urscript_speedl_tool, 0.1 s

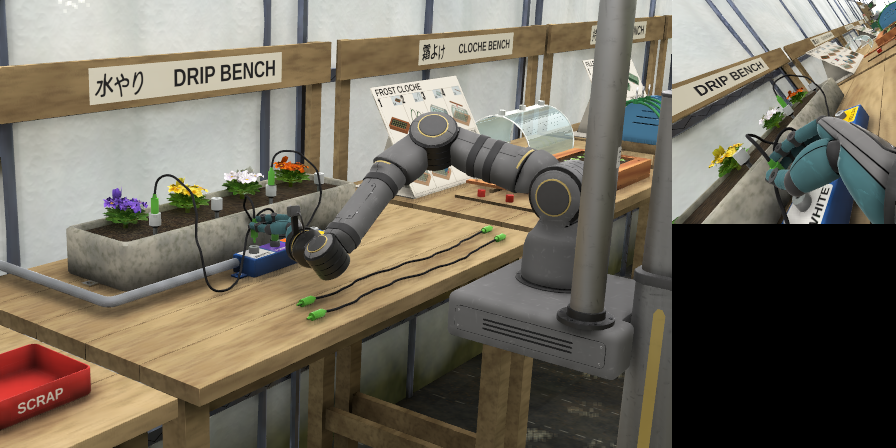R -135 488 1770, -92 5 38, 38 -5 92, 7, tips 13 28 104, 20 46 105, 5 48 105. Base. Camera 580, 1 26 96, 100 -3 0

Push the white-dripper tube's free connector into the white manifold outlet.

speedl(in_tool([-0.021, -0.004, -0.007, 0.00, 0.00, 0.00]), a=5)
rq_move(255)
set_thumb([0.000, 0.000, 0.000])
set_index([0.000, 0.000, 0.000])
set_middle([0.000, 0.000, 0.000])
set_base([0.000, 0.000, 0.00])
